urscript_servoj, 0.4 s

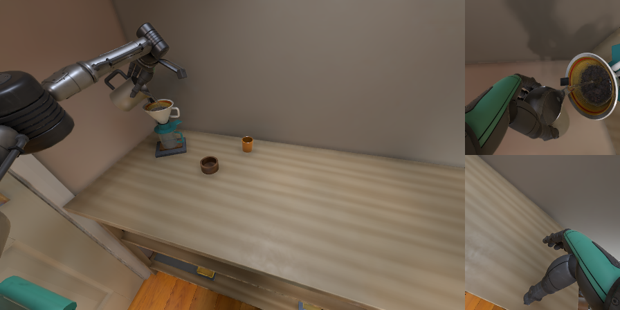R joints 54 132 -46 129 112 -43 8, 365 -432 232, 0 0 -100, 100 0 0, 96, tips 15 -12 123, 21 106 124, 4 106 125, -13 107 122, -28 104 102. L joints 108 42 -92 51 39 -84 17, 650 529 281, -29 64 -71, -91 -42 -1, 71, tips 16 -3 126, 22 -89 126, 5 -89 126, -12 -86 121, -27 -88 109. Torso joints 238. Base. Head 15 33. Camera 145 24 479, 73 22 -64, 26 -96 -4
servoj([0.9359, 2.2984, -0.7948, 2.2476, 1.9514, -0.7440, 0.1445]) # right
rq_move(0) # right
set_thumb([0.015, -0.012, 0.123]) # right
set_index([0.021, 0.106, 0.124]) # right
set_middle([0.004, 0.106, 0.125]) # right
set_ring([-0.013, 0.107, 0.122]) # right
set_little([-0.028, 0.104, 0.102]) # right
servoj([1.8852, 0.7284, -1.6012, 0.8895, 0.6761, -1.4705, 0.2923]) # left
rq_move(66) # left
set_thumb([0.016, -0.003, 0.126]) # left
set_index([0.022, -0.089, 0.126]) # left
set_middle([0.005, -0.089, 0.126]) # left
set_ring([-0.012, -0.086, 0.121]) # left
set_little([-0.027, -0.088, 0.109]) # left
set_torso([0.238])
set_base([0.000, 0.000, 0.0000])
set_head([0.2704, 0.5680])

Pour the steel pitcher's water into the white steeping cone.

servoj([0.9383, 2.2997, -0.7977, 2.2481, 1.9527, -0.7434, 0.1420]) # right
servoj([1.8828, 0.7156, -1.6149, 0.8878, 0.6545, -1.4782, 0.2918]) # left
rq_move(105) # left
set_thumb([0.014, -0.026, 0.126]) # left
set_index([0.020, -0.070, 0.125]) # left
set_middle([0.006, -0.078, 0.125]) # left
set_little([-0.027, -0.089, 0.109]) # left
set_base([0.000, 0.000, 0.0003])
